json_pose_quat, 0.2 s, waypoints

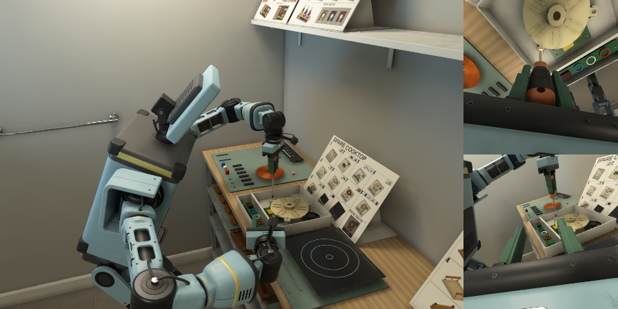R 442 -196 205, 1 100 -1, 100 -1 1, 50. L 501 179 194, 0 0 -100, -51 -86 0, 33. Base. Camera 395 -1115 855, -5 91 -42, 100 3 -4
{"right": {"position": [0.442, -0.196, 0.205], "rotation": [0.492, -0.504, -0.502, -0.501], "gripper": 0.050}, "left": {"position": [0.501, 0.179, 0.194], "rotation": [0.001, -0.965, 0.263, -0.001], "gripper": 0.033}, "base": [0.000, 0.000, 0.000]}

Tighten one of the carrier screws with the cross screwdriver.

{"left": {"position": [0.501, 0.181, 0.195], "rotation": [-0.003, -1.000, 0.017, -0.003], "gripper": 0.000}}
